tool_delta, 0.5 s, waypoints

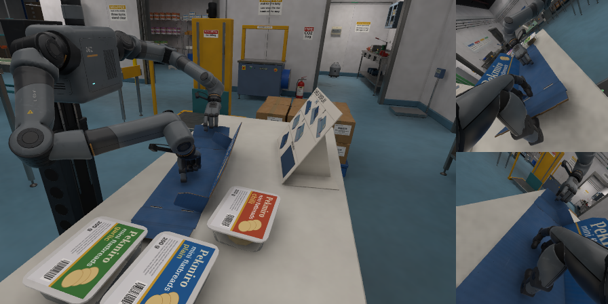R -132 474 822, 1 100 2, 17 -2 99, 28, tips 18 16 107, 27 77 109, 6 44 75, -13 40 66. L -76 420 1154, 0 99 -14, 3 14 99, 28, tips 17 -16 108, 27 -77 109, 6 -44 75, -13 -41 67. Base. Camera 476, 1 42 91, 100 -3 0

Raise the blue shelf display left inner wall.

R502503510500501499501t499500500i500500500m500500500r500500500 L499499500500500500499t500500500i500500500m500500499r500500500 B500500500
